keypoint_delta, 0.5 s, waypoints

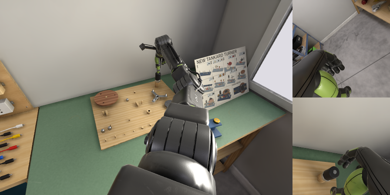R 74 436 798, 1 100 0, 8 0 100, 54, tips 15 13 124, 24 81 125, 6 81 125, -10 40 66, -21 39 59. L -373 309 -516, -1 100 0, 91 1 42, 41, tips 15 -19 124, 21 -75 125, 4 -75 125, -13 -75 121, -28 -76 109. Base. Head -70 40. Camera 594, 0 64 77, 100 0 0

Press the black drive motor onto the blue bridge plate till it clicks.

R502515520500501497501500506t500500500i500501499m500500500r500500500l500500500 L500500501495500497503500501t500500500i500500500r500500500l500500500 B500500500
